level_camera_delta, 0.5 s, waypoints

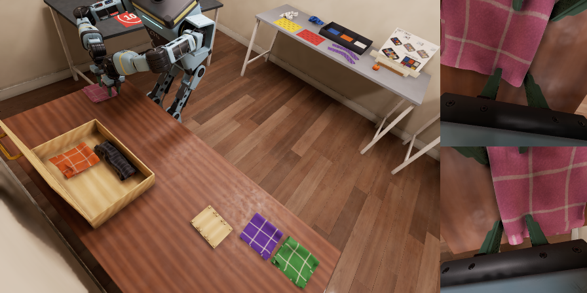R -527 990 1202, 2 99 -10, -64 -6 -76, 43. L -450 989 1127, -12 99 1, 64 7 76, 42. Base. Camera 1005, 15 76 63, 98 -19 0

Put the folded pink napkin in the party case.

R497500497500500501494 L497500496500500500494 B500500500
